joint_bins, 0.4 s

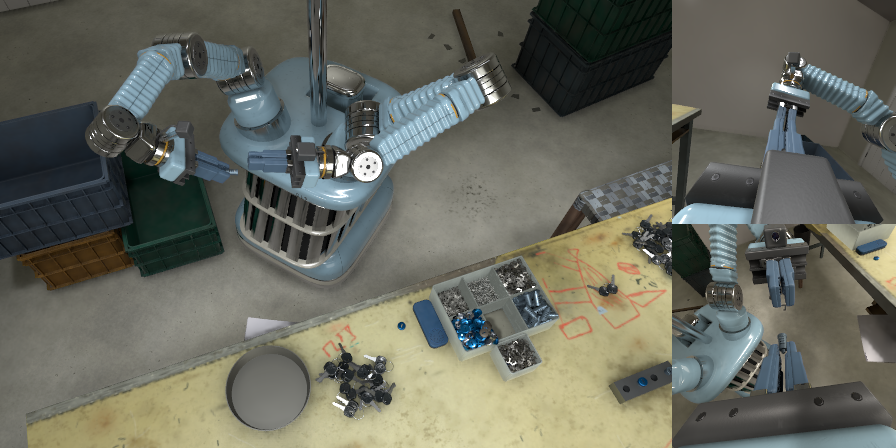R joints -32 45 -11 42 38 111 86, 471 85 127, -48 57 -67, 76 65 1, 11. L joints -59 -29 -50 135 98 34 -137, 435 146 165, 63 -75 21, -77 -63 9, 5. Torso joints 251. Camera 942 622 1028, -46 -26 -85, -51 86 1

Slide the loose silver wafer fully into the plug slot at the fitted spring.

128 128 128 128 128 128 128 22 123 146 122 132 157 144 91 17 128
